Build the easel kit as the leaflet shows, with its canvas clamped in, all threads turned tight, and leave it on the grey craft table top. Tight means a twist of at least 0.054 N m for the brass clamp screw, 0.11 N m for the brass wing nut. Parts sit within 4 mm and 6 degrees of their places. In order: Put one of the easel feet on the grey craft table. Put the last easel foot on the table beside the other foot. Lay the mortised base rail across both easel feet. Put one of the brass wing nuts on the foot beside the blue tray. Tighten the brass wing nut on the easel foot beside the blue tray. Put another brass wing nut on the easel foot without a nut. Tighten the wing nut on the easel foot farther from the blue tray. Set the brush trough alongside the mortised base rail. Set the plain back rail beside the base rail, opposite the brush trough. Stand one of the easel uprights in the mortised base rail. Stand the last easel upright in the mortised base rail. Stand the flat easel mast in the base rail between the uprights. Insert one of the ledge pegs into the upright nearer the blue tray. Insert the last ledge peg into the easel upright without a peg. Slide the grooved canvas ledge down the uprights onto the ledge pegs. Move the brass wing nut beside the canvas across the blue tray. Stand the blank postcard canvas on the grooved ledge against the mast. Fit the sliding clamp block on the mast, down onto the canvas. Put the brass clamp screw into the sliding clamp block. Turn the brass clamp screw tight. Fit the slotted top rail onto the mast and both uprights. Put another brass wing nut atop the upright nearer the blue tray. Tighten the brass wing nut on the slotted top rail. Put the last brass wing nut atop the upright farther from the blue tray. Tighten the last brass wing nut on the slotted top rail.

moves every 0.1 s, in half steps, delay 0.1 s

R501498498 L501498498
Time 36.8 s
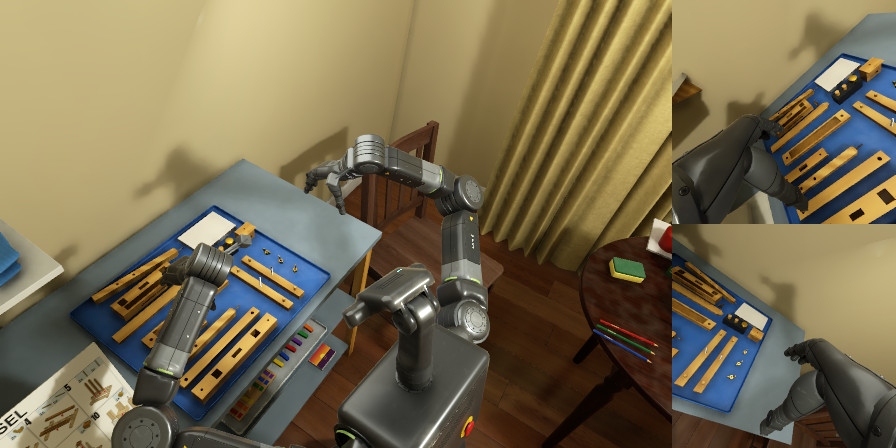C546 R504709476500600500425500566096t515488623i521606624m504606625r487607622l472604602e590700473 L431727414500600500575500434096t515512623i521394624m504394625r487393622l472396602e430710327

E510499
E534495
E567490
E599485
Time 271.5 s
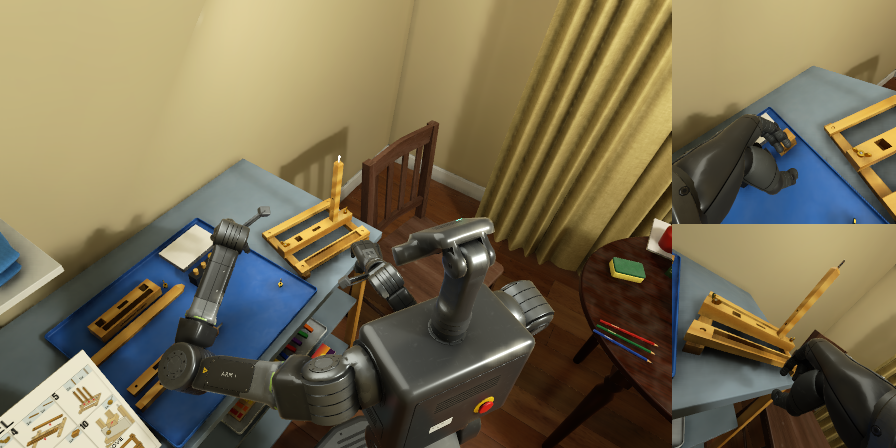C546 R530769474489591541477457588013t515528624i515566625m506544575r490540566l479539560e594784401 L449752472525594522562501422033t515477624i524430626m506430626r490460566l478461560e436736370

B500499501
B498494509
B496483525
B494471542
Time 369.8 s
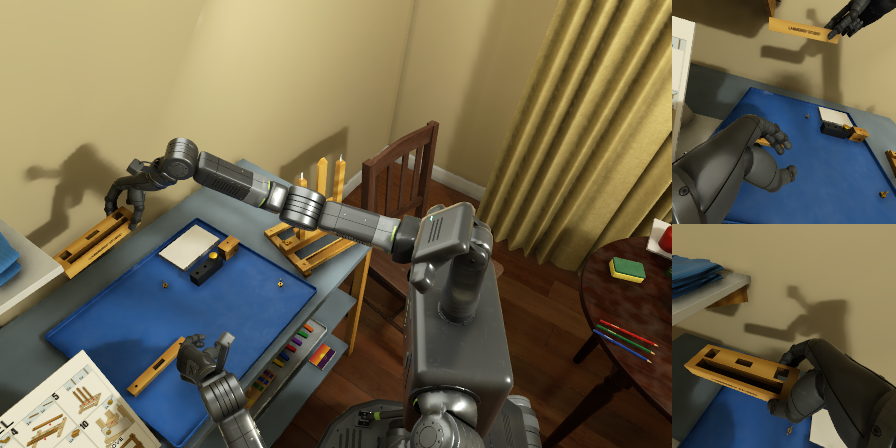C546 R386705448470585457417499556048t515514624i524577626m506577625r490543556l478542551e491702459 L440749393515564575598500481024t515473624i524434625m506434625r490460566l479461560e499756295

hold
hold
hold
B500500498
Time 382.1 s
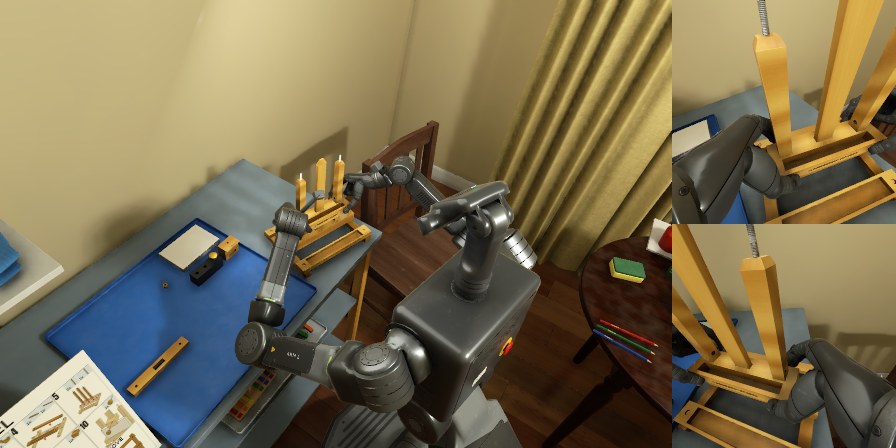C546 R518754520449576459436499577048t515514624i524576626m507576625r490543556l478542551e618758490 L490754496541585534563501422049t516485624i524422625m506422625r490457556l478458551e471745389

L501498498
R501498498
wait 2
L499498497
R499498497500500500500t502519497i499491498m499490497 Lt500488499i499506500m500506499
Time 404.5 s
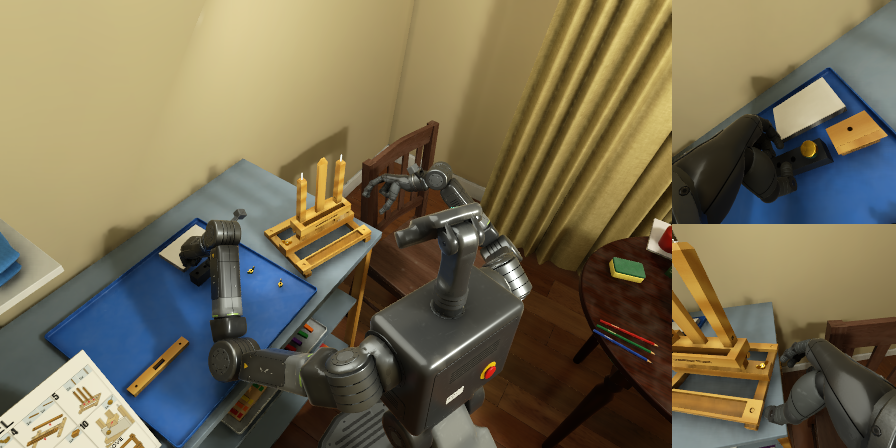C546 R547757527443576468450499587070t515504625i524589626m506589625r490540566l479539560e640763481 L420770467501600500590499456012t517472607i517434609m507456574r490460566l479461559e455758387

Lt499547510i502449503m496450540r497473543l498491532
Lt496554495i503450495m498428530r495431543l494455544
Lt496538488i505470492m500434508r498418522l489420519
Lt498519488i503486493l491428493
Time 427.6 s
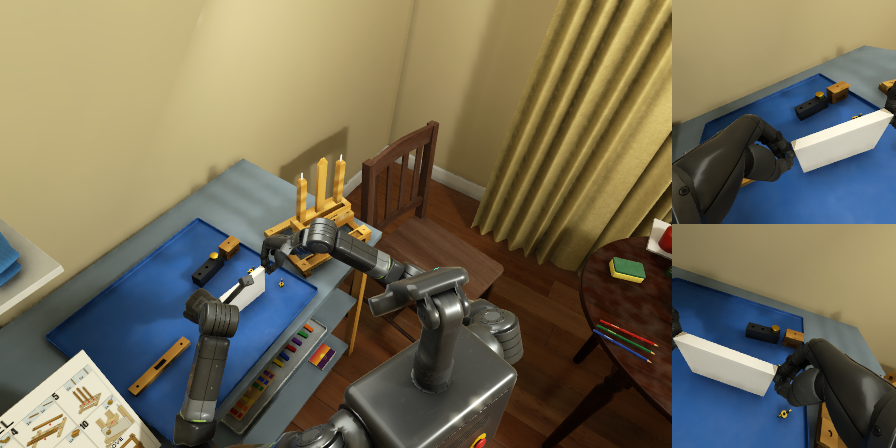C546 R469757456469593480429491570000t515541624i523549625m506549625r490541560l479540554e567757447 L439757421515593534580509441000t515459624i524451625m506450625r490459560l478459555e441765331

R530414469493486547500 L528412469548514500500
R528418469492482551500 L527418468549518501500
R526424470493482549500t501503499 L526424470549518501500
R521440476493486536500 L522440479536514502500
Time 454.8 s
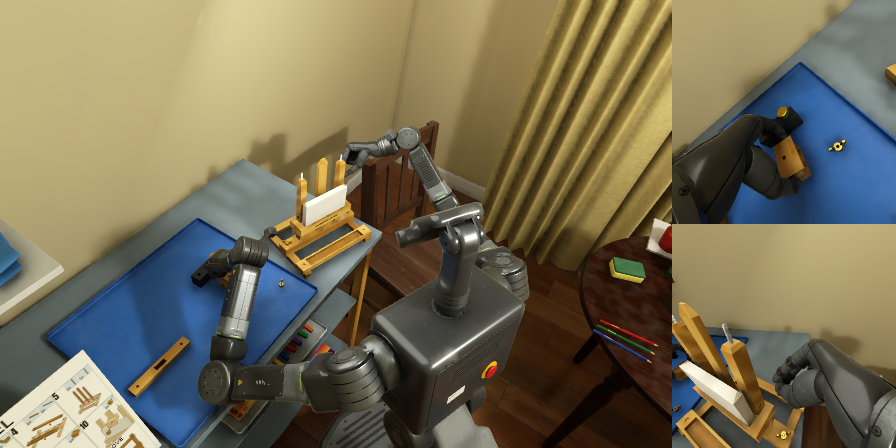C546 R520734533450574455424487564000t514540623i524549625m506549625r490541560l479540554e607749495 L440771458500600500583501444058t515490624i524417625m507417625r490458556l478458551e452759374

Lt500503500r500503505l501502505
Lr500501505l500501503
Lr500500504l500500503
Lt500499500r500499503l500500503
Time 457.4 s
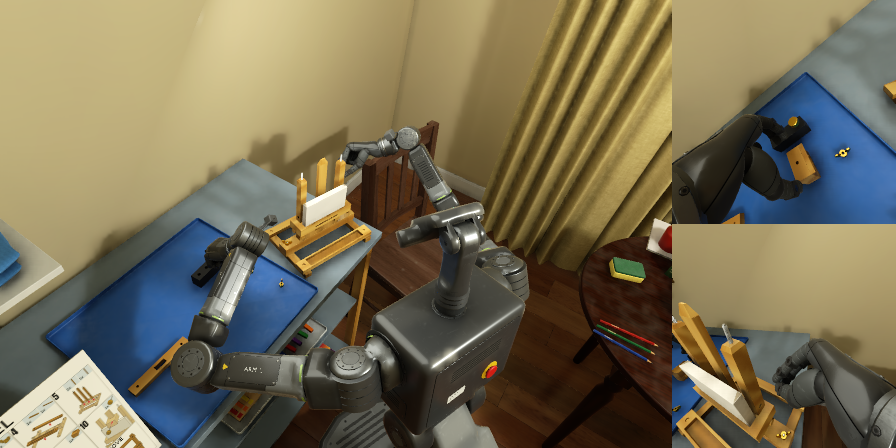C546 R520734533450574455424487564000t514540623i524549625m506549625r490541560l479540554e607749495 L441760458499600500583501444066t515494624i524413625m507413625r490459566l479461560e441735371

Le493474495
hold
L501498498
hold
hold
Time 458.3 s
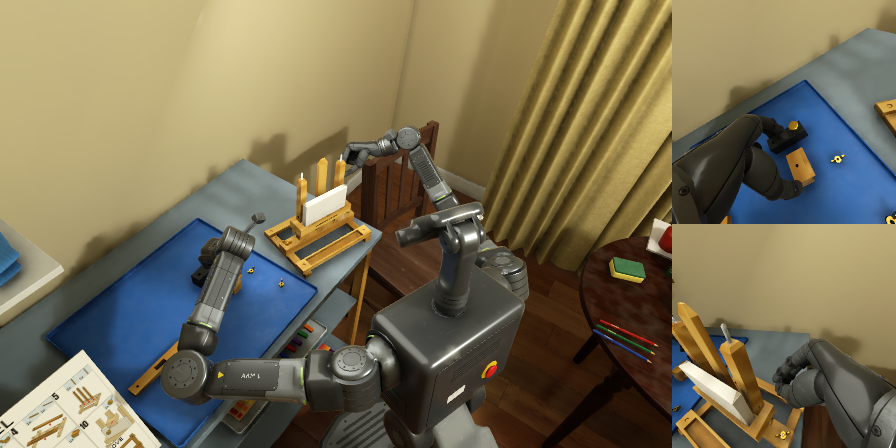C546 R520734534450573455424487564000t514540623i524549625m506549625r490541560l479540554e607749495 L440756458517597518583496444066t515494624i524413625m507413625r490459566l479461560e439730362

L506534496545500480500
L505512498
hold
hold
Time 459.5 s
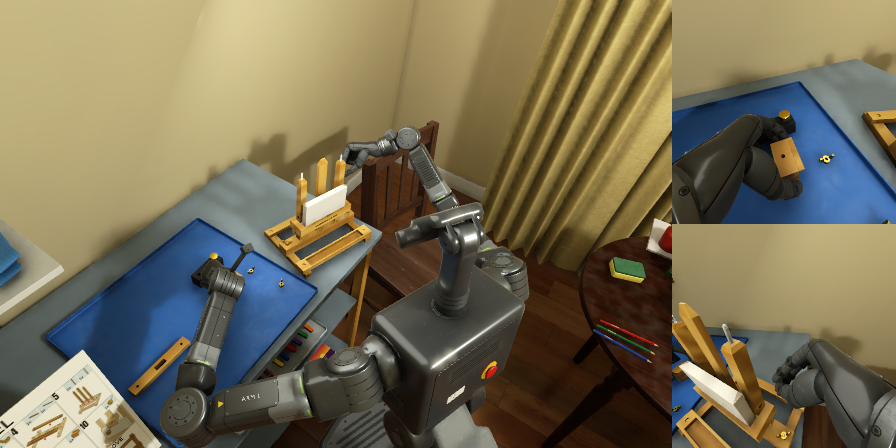C546 R520734533450574455424487564000t514540623i524549625m506549625r490541560l479540554e607749495 L441772458528587542583500445066t515494624i524413625m507413625r490459566l479461560e442738345

hold
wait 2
Lt500495500i500505500m500505500
hold
Li500505500m500505500
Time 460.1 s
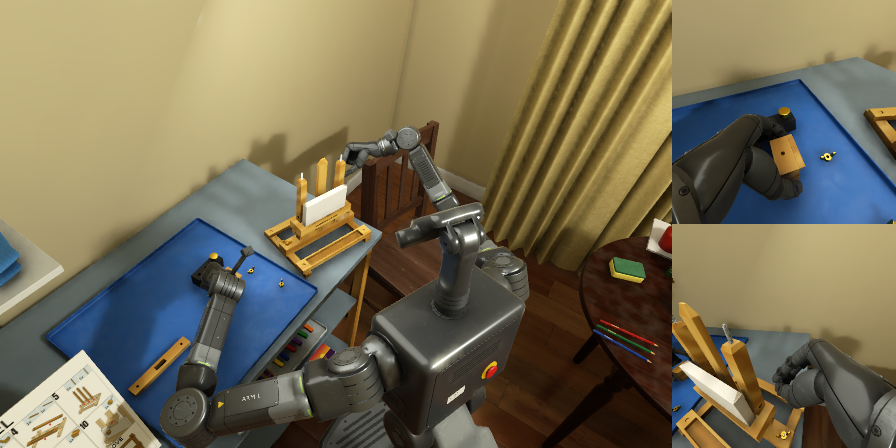C546 R520734533450574455424487564000t514540623i524549625m506549625r490541560l479540554e607749495 L441774458528587542583500445064t515493624i524414625m507414626r490459566l479461560e442738345

Lt500496500i500505500m500505500
Lt500496500i500505500m500505500
Lt500501500i500505500m500505500
Lt500495500i500502500m500502499
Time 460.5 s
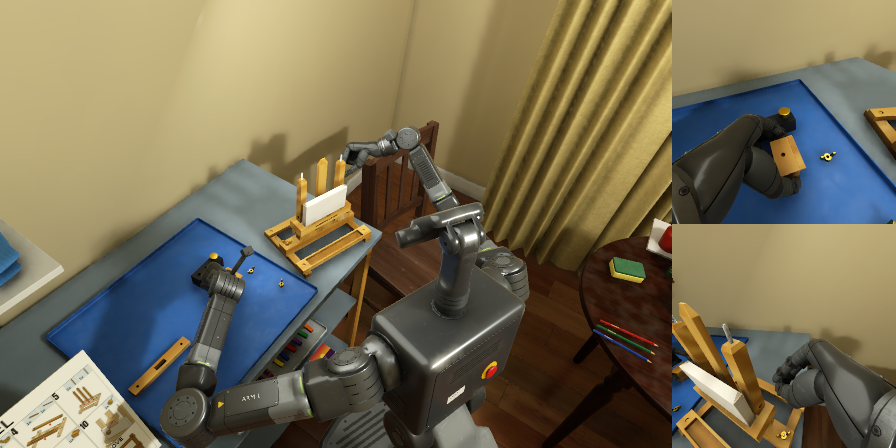C546 R520734533450574455424487564000t514540623i524549625m506549625r490541560l479540554e607749495 L441774458528587542583500445054t515489625i524420625m507420626r490459566l479461560e442738345

Lt501483498i499506499m500507498r500500498l500499498
Lt502471495i499510499m499511497r500500497l501500497
Lt502470494i499513498m499513497l501499497
Lt502470493i499516497m499516496r500500497l501499497
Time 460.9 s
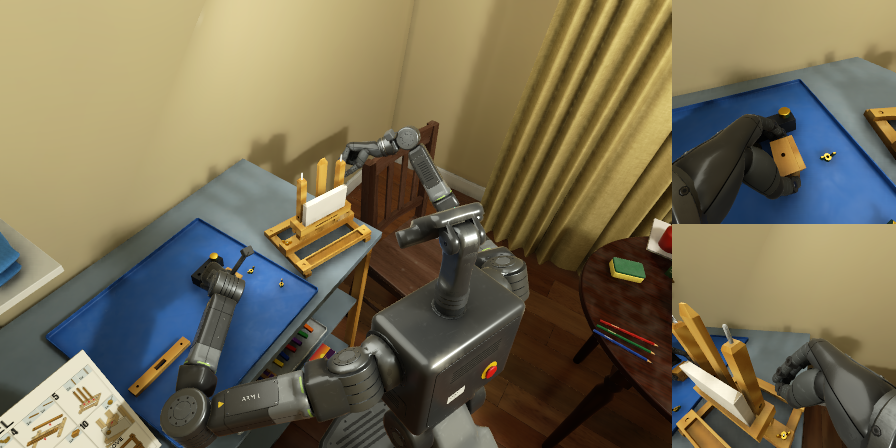C546 R520734533450574455424487564000t514540623i524549625m506549625r490541560l479540554e607749495 L441774458528587542583500445051t515487624i524421625m506421625r490459564l479461558e442738345

Lr500500497
Lr500500497l500500498
Lr500500497l500500498
hold
Lr500499497l500499498
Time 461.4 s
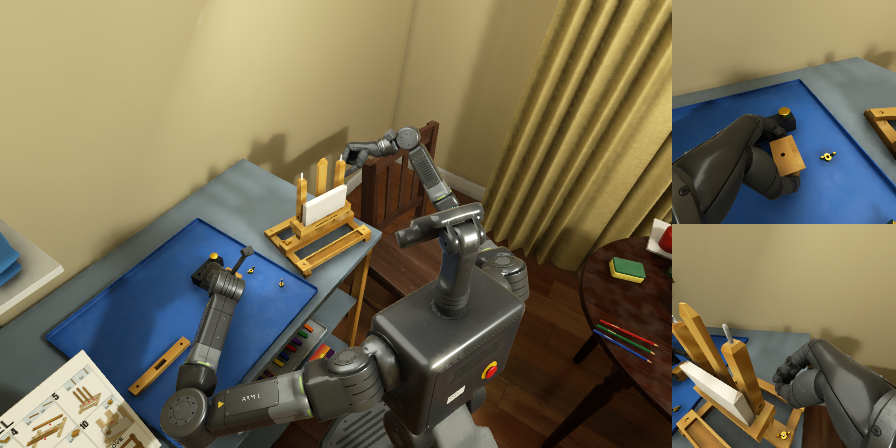C546 R520734533450574455424487564000t514540623i524549625m506549625r490541560l479540554e607749495 L441774458528587542583500445050t515487624i524422625m506422625r490459559l479460554e442738345

L503490499
L503478499
L502450501499500502500m500515496r499499499l500499498
L506424502498504506500
L520402510498512516500
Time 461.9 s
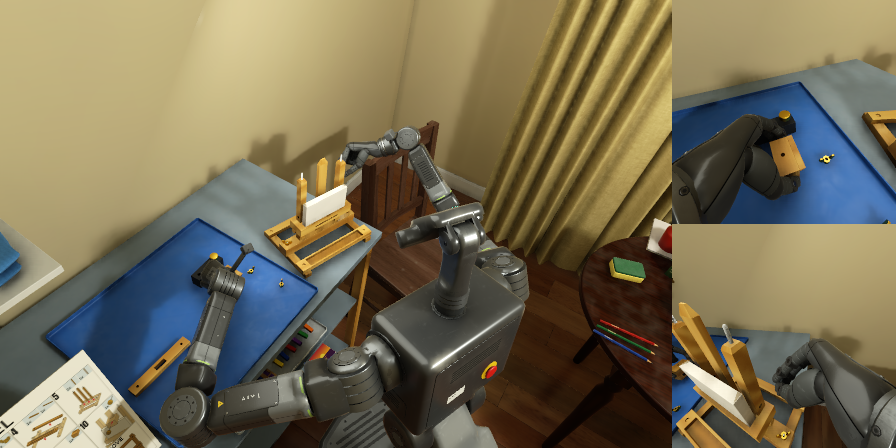C546 R520734533450574455424487564000t514540623i524549625m506549625r490541560l479540554e607749495 L441770458527587542583500445050t515487624i524422625m506422625r490458557l478459552e441737345

L534392516497522527500i498515498r500499499
L548388526496532542500
L555392534494538550500e491462568
L560396538493542553500
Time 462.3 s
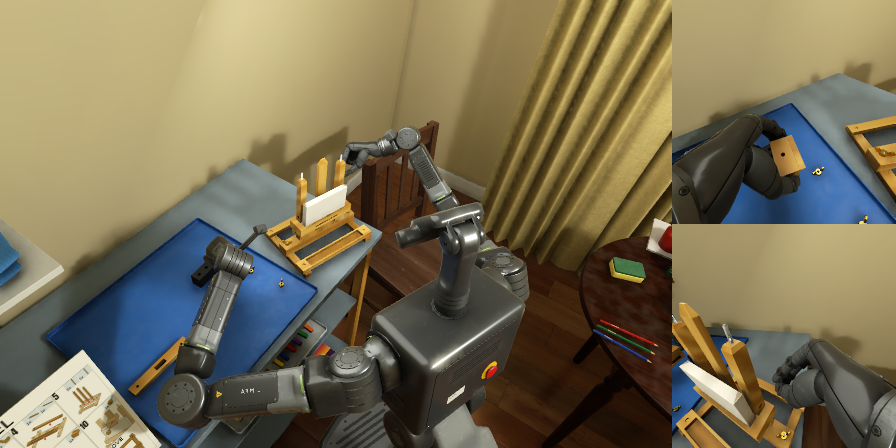C546 R520734533450574455424487564000t514540623i524549625m506549625r490541560l479540554e607749495 L446749461517592537574513434050t515487624i523421625m506422625r490457556l478458551e439732353

L563400541493544553500
L567402543494546556500
L564406544495546554500
L566406545495548554500
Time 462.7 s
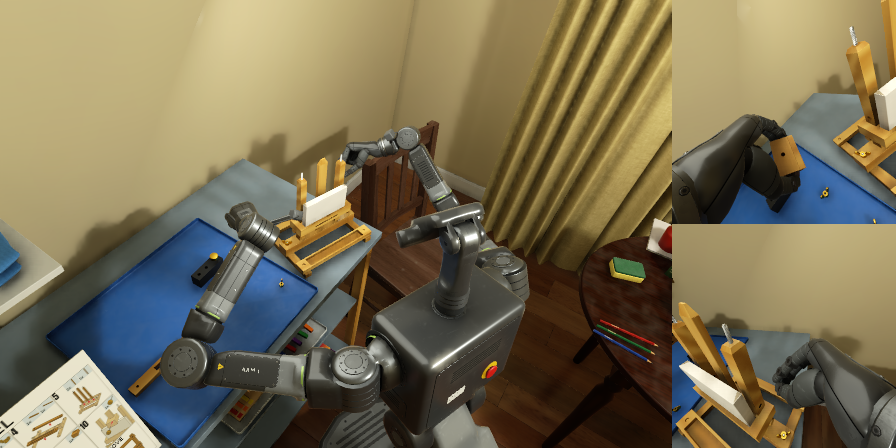C546 R520734533450574455424487564000t514540623i524549625m506549625r490541560l479540554e607749495 L457730469491595531542531415050t515487624i523421625m506422625r490457556l478458550e439723368

L568410546494548552500e518440572
L571414547496548552500e525436571
L575416549497548553500e529436566
L579422550497548553500
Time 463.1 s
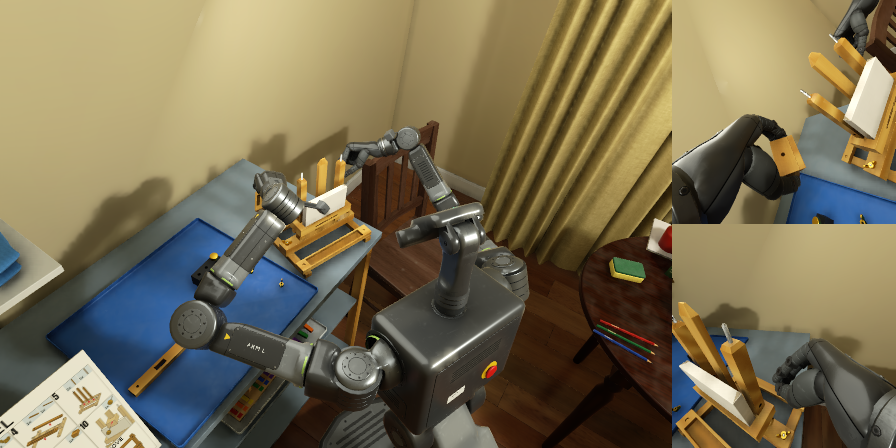C546 R520734533450574455424487564000t514540623i524549625m506549625r490541560l479540554e607749495 L470711479467588534498535406050t515487624i523421625m506422625r490457556l478458550e442711383

L581430549500548552500
L585442551500548552500
L588454554502548553500
L591472557502546553500
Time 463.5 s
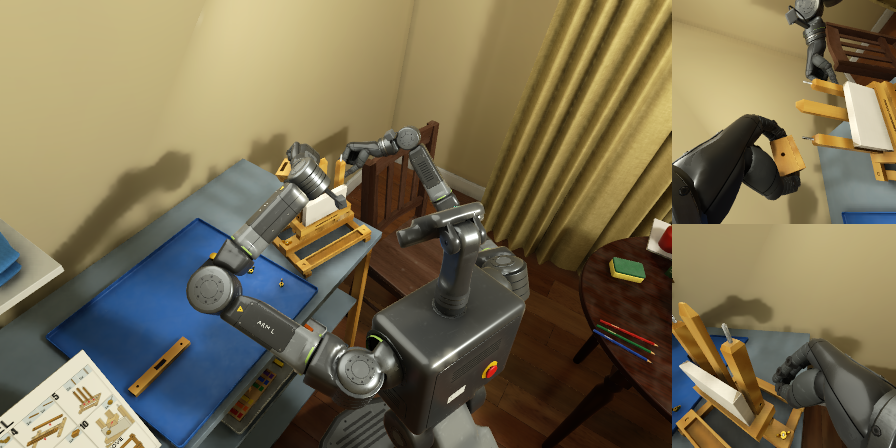C546 R520734533450574455424487564000t514540623i524549625m506549625r490541560l479540554e607749495 L486697490450573547456525414050t515487624i523421625m506422625r490457556l478458550e450700396

L585490555504544552500
L570510546504536543500e532488537
L550522536503528529500e520502526
L526522520502516516500
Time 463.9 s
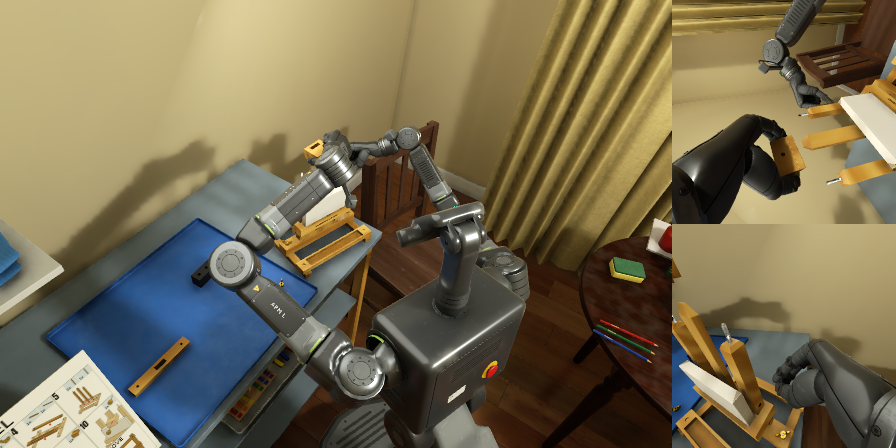C546 R520734534450573455424487564000t514540623i524549625m506549625r490541560l479540554e607749495 L502694503444554563427505431050t515487624i523421625m506422625r490457556l478458550e458695407

L508518506
hold
L500502496
L500498496500500500500
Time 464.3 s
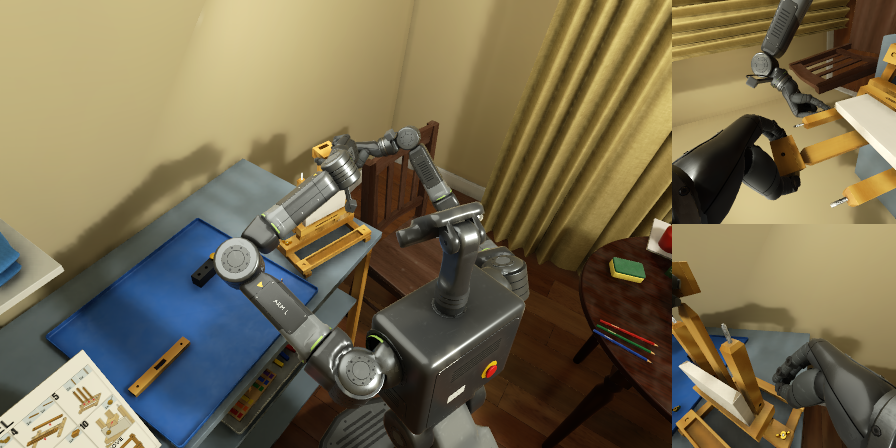C546 R520734534450574455424487564000t514540623i524549625m506549625r490541560l479540554e607749495 L506698506445549567422500437050t515487624i523421625m506422625r490457556l478458550e460697409

hold
hold
L497502497498502499500
L498508495
L498516495498502499500
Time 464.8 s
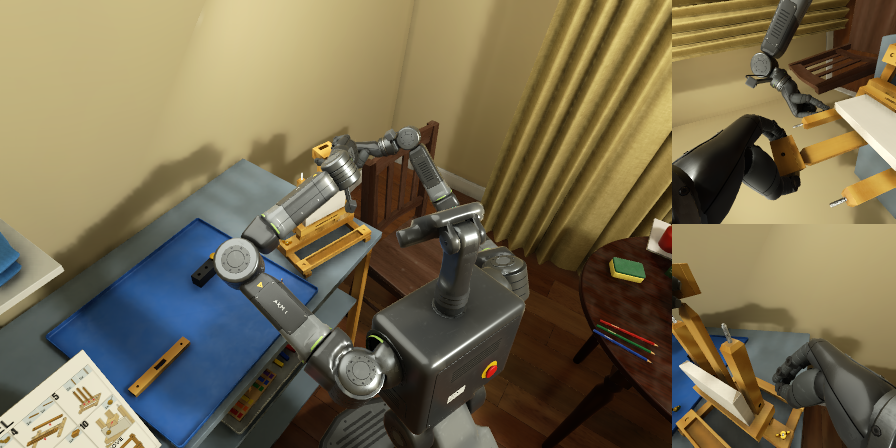C546 R520734534450573455424487564000t514540623i524549625m506549625r490541560l479540554e607749495 L506698506446550567422500437050t515487624i523421625m506422625r490457556l478458550e459697409

L500522496498502499500
L499524497498500499500
L501522498
L502518496
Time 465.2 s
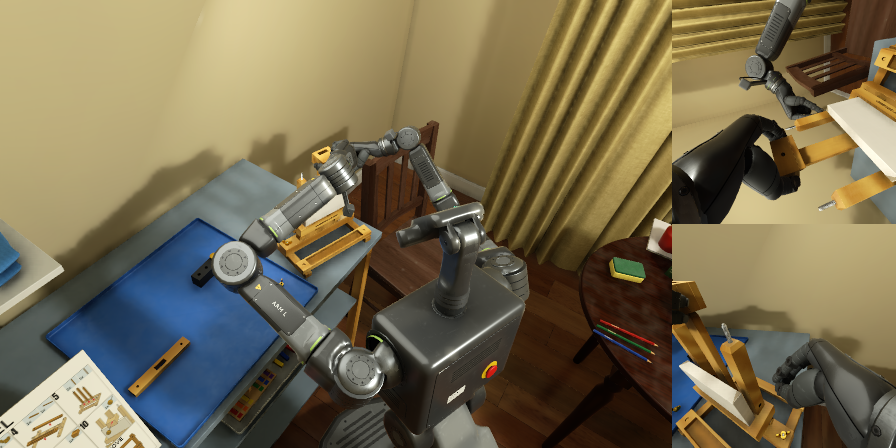C546 R520734534450573455424487564000t514540623i524549625m506549625r490541560l479540554e607749495 L506702506446551567422499438050t515487624i523421625m506422625r490457556l478458550e458699408

L500512496
L499508497
L499504497
hold
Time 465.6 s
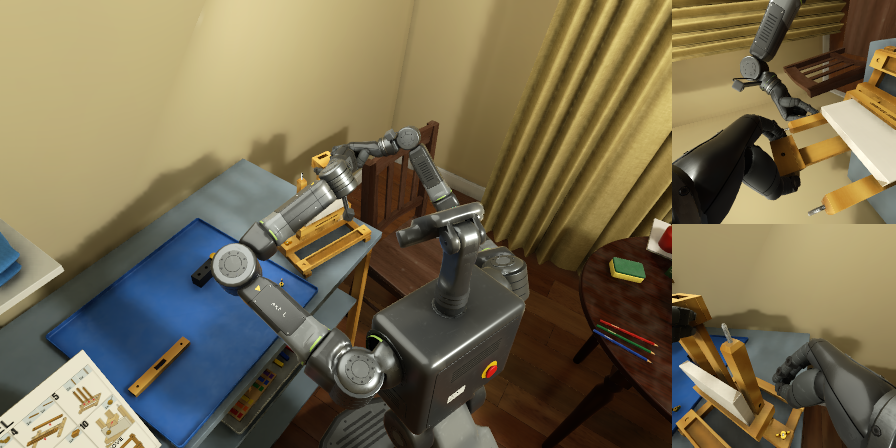C546 R520734534450573455424487564000t514540623i524549625m506549625r490541560l479540554e607749495 L506705506446551567422499438050t515487624i523421625m506422625r490457556l478458550e458701408

L500498496
hold
hold
L499498497
hold
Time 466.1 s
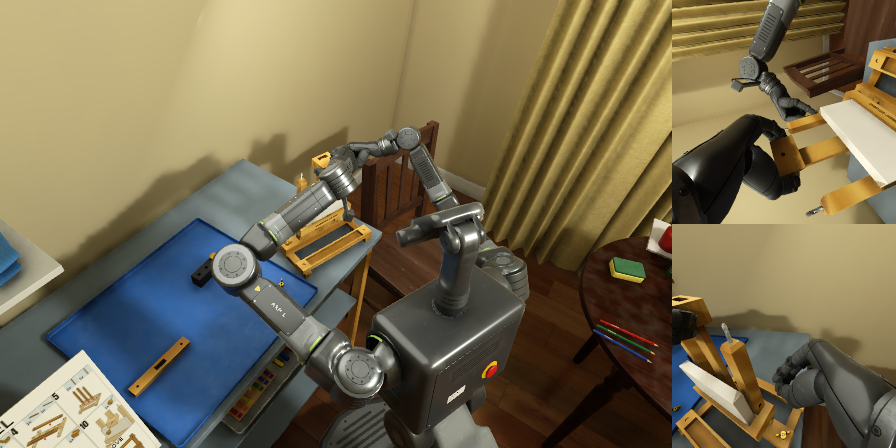C546 R520734534450573455424487564000t514540623i524549625m506549625r490541560l479540554e607749495 L506706505446551567422499438050t515487624i523421625m506422625r490457556l478458550e458701408

L497498497
hold
hold
hold
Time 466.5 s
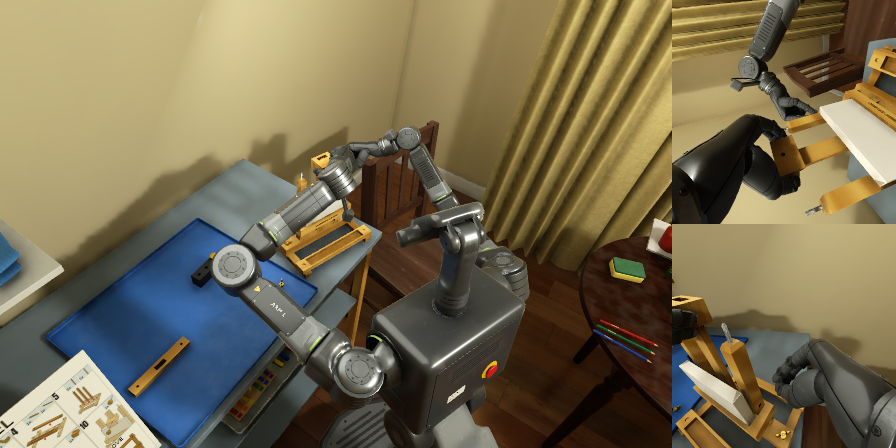C546 R520734534450573455424487564000t514540623i524549625m506549625r490541560l479540554e607749495 L505706506446551567422499438050t515487624i523421625m506422625r490457556l478458550e458702408

hold
hold
L499506497
L499518497
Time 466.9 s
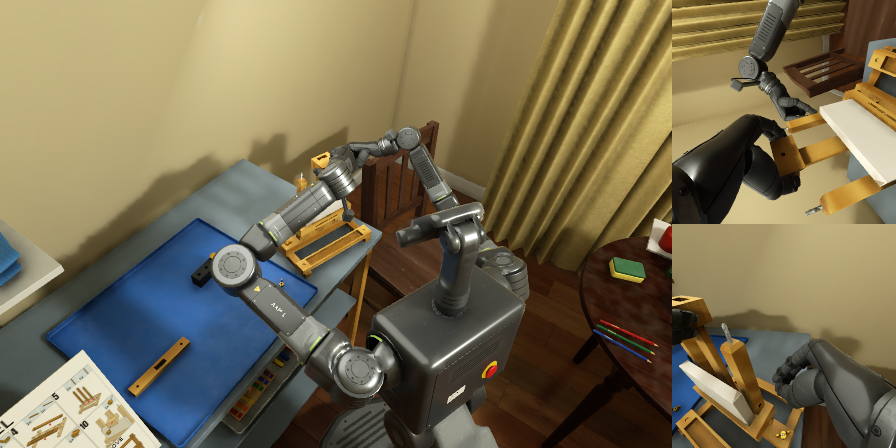C546 R520734534450573455424487564000t514540623i524549625m506549625r490541560l479540554e607749495 L506706506446551567422499438050t515487624i523421625m506422625r490457556l478458550e458702408

L500532496
L500538496
L500544496
L499546497500502500500t501470493i499515497
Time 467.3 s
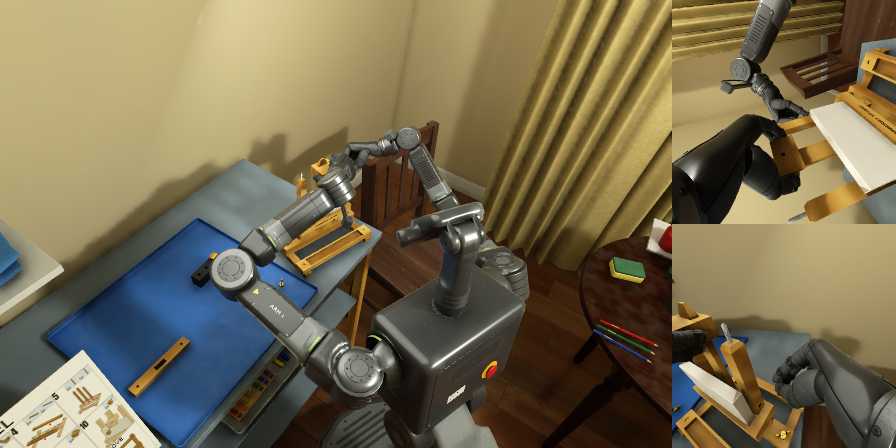C546 R520734534450573455424487564000t514540623i524549625m506549625r490541560l479540554e607749495 L505713505446551567422499438050t515487624i523421625m506422625r490457556l478458550e457705408

L501546498
L501542498
L500536496
L500524496
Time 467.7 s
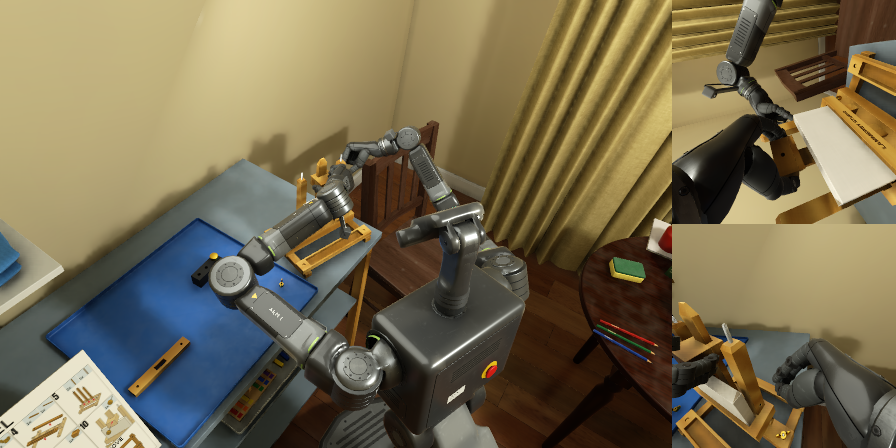C546 R520734534450573455424487564000t514540623i524549625m506549625r490541560l479540554e607749495 L506723506447551567421499438050t514487624i524422625m506422625r490457556l478458550e456711408

L500512496
Le499494497
hold
hold
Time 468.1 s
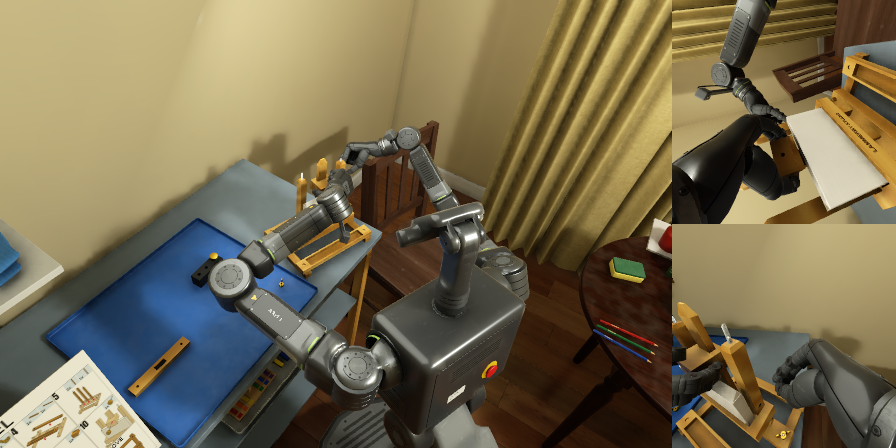C546 R520734534450573455424487564000t514540623i524549625m506549625r490541560l479540554e607749495 L506725505447551567421499439050t514487624i524422625m507422625r490457556l478458550e455713407

hold
L500498496
L502500494502498501500
L503502493504498500500
L506504492504498500500
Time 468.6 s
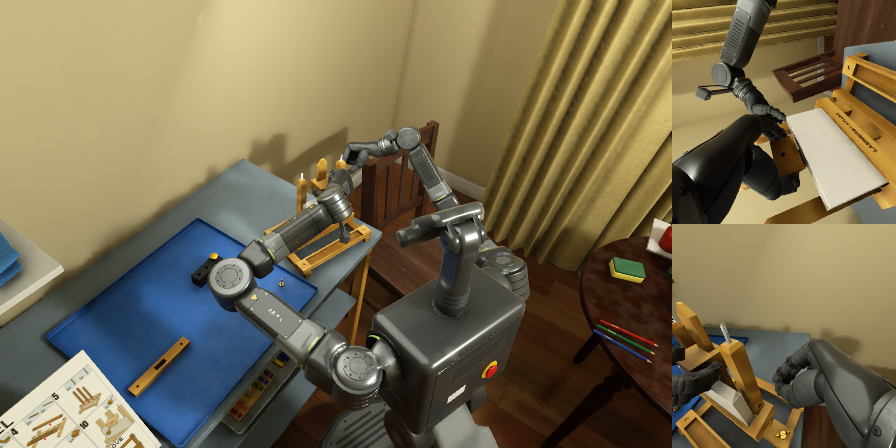C546 R520734534450573455424487564000t514540623i524549625m506549625r490541560l479540554e607749495 L506725505447551567421499438050t514487624i524422625m506422625r490457556l478458550e455713407

L503506493t503470494
L502508494
L502510496
L500508496
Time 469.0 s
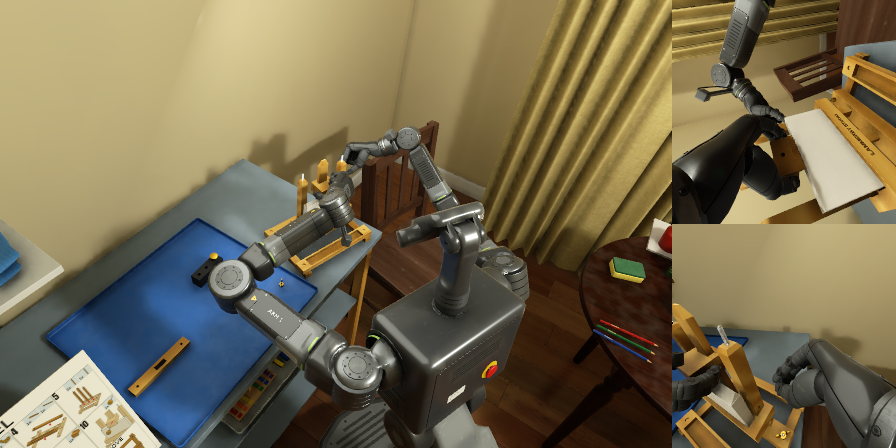C546 R520734534450573455424487564000t514540623i524549625m506549625r490541560l479540554e607749495 L506727505446550568422501437050t514487624i524422625m506422625r490457556l478458550e455714407

L499506497
L498506499
hold
hold
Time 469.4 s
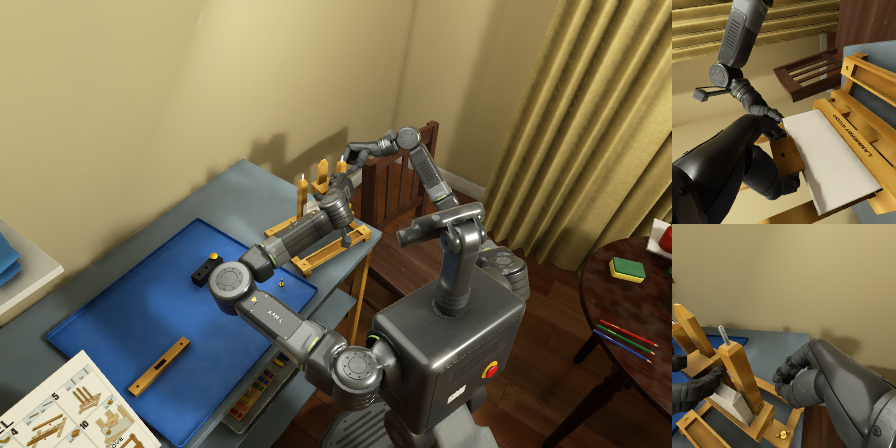C546 R520734533450574455424487564000t514540623i524549625m506549625r490541560l479540554e607749495 L506728505446549568422501437050t514487624i523422625m506422625r490457556l478458550e455715407

L499498497
L499492497
L499484497
L499480497500500500500
hold
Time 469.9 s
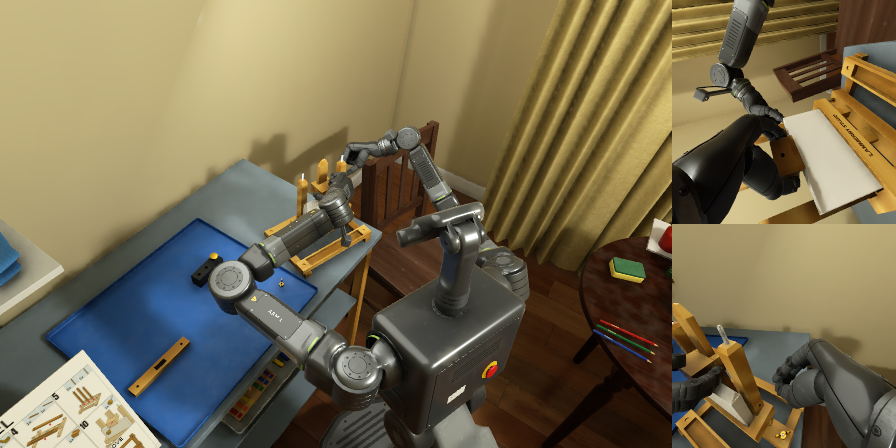C546 R520734534450573455424487564000t514540623i524549625m506549625r490541560l479540554e607749495 L506727505446550568422501437050t514487624i524422625m506422625r490457556l478458550e455715407

hold
L499496497
hold
hold
hold
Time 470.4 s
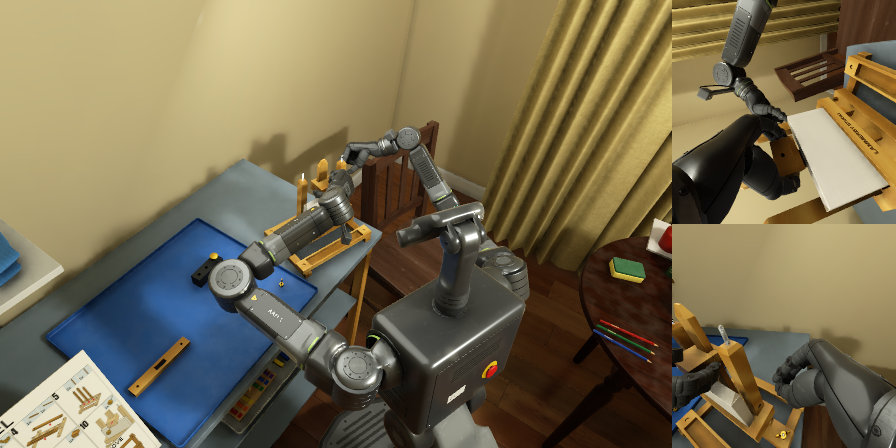C546 R520734534450573455424487564000t514540623i524549625m506549625r490541560l479540554e607749495 L506725505446550568422501437050t514487624i524422625m507422625r490457556l478458550e455714407

L502500494
L503502493502500501500
L504504491t504469494
L506506490502500501500
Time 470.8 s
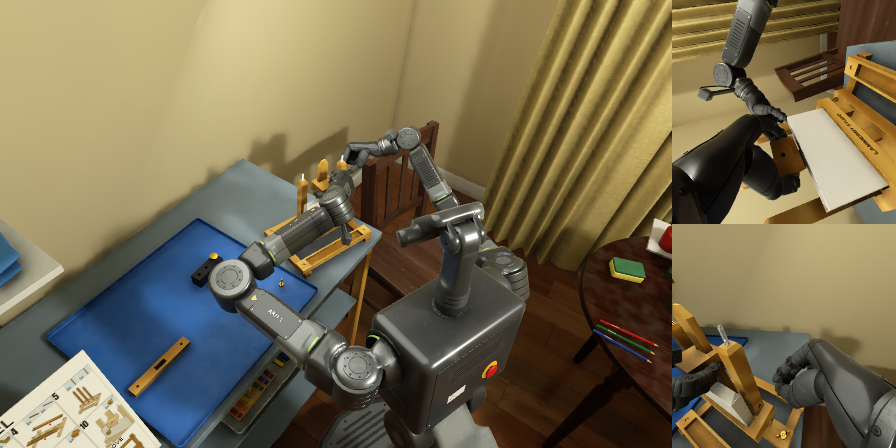C546 R520734534450573455424487564000t514540623i524549625m506549625r490541560l479540554e607749495 L506725505446550568422501437050t514487624i524422625m506422625r490457556l478458550e455714407

L506508490
L506508492
L502508496
L499508497500500500500
